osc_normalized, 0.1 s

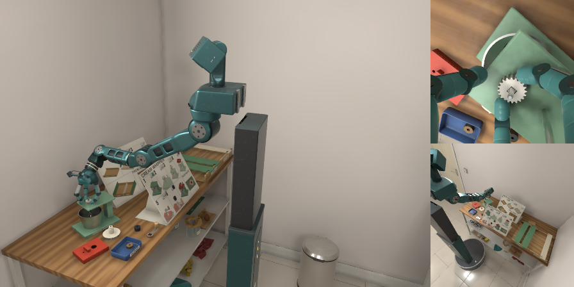R 663 65 1003, 7 21 -98, -25 -94 -22, 36, tips 0 -27 152, 23 13 152, -23 13 152. Base. Camera -343 1187 1861, 28 -89 -37, -95 -31 2

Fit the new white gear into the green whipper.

[0.000, 0.000, 0.028, 0.000, 0.000, 0.000, 0.38, 0.000, 0.000, 0.000, 0.008, 0.005, 0.000, 0.000, 0.000, 0.000, 0.000, 0.000, 0.000]
